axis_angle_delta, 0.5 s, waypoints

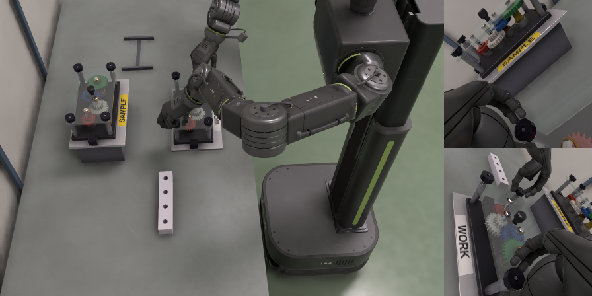R 443 -85 94, -1 -1 -100, 74 68 -2, 32, tips 12 17 105, 20 62 105, 5 61 105, -8 34 55, -18 33 50. L 537 103 95, 0 0 -100, -100 -5 0, 32, tips 13 -17 105, 20 -61 105, 6 -62 105, -8 -34 56, -18 -33 50. Base. Camera 457 1000 1173, -3 -60 -80, -100 5 0

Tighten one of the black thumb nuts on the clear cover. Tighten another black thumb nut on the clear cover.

right position: 0.2 0.1 0.0; rotation: 0.07 -0.03 1.00 15.0; gripper: 3.2; thumb: 0.0 0.0 0.0; index: 0.0 0.0 0.0; middle: 0.0 0.1 0.0; ring: 0.0 0.0 0.0; little: 0.0 0.0 0.0
left position: 0.0 0.0 0.0; rotation: 0.14 -0.05 0.99 2.2; gripper: 3.3; thumb: 0.1 0.0 0.0; index: 0.0 -0.1 0.0; ring: 0.0 0.0 0.0; little: 0.0 0.0 0.0
base: 0.0 0.0 0.0
